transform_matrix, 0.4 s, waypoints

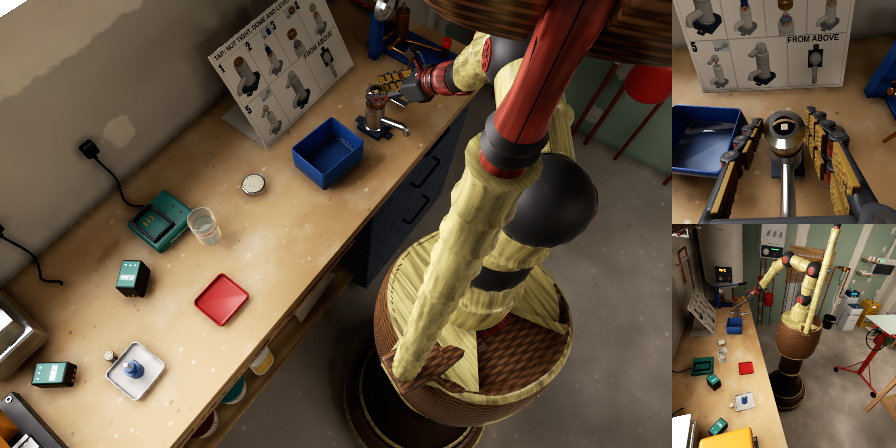R 627 -170 1066, 71 31 -63, 39 -92 -1, 54. Base. Camera -136 375 2048, 42 -22 -88, -50 -87 -2
matrix: 0.584 0.389 0.713 0.627 0.234 -0.921 0.310 -0.170 0.777 -0.014 -0.629 1.066; gripper: 0.054
base: 0.000 0.000 0.000

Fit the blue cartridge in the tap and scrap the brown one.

matrix: 0.584 0.387 0.713 0.611 0.237 -0.922 0.306 -0.219 0.776 -0.009 -0.631 1.095; gripper: 0.044
